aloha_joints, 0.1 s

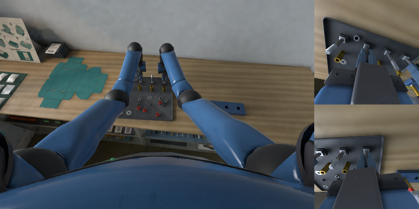R joints -15 46 51 0 -98 11, 667 -62 70, 0 0 -100, 7 -100 0, 11. L joints -10 47 50 0 -97 14, 679 108 69, 0 0 -100, 6 -100 0, 11. Torso joints 649. Base. Camera 95 -1 756, 47 -1 -88, -2 -100 0
[-0.177, 0.813, 0.881, 0.000, -1.695, 0.237, 0.11, -0.258, 0.807, 0.896, -0.003, -1.706, 0.191, 0.11, 0.649, 0.000, 0.000, 0.000]

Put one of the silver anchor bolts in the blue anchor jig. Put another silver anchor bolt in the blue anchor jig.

[-0.177, 0.813, 0.898, 0.000, -1.712, 0.237, 0.00, -0.258, 0.808, 0.912, -0.004, -1.723, 0.191, 0.00, 0.649, 0.000, 0.000, 0.000]
